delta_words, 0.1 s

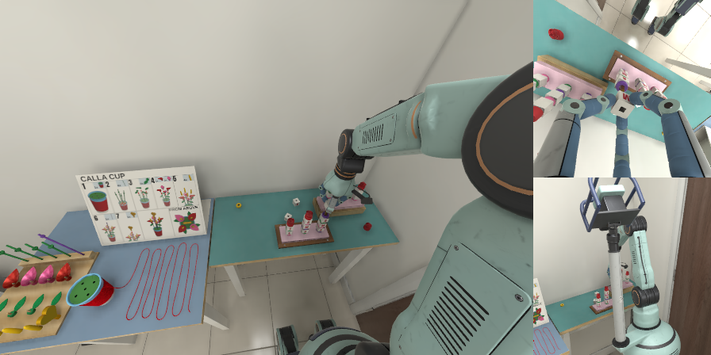R 224 511 366, -1 100 0, -100 -1 -9, 25, tips 0 -19 146, 19 10 146, -19 11 146. Base. Camera 1523, 0 72 69, 100 0 0

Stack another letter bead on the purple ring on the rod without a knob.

R down 13 tipaway 0 close 15t500502499i493498498m508498497 B500500500
